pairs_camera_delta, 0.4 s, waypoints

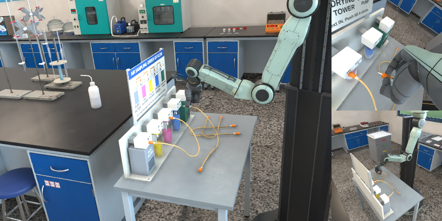R 122 -15 1718, -13 96 26, 28 -21 94, 0, tips 23 42 128, 25 68 131, 8 54 75, -13 51 68. Base. Camera 895, -9 -92 -39

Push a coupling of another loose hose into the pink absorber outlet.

position x=-33 y=+44 z=+45 rotation rx=-7.6 ry=+3.5 rz=+4.4 thumb thumb_x=+2 thumb_y=+21 thumb_z=-12 index index_x=+5 index_y=-22 index_z=-16 middle middle_x=+0 middle_y=+0 middle_z=+0 ring ring_x=+0 ring_y=-1 ring_z=+0
